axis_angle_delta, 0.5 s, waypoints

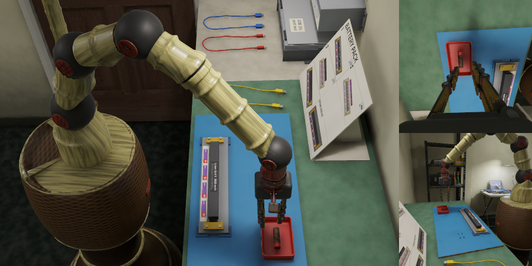R 604 -197 122, 1 0 -100, -100 -6 -1, 34. Camera 557 -970 1320, -11 67 -74, 99 10 -6

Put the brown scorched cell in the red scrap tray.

position: -4.4 1.5 3.2; rotation: 0.32 0.95 0.02 0.4; gripper: 5.0
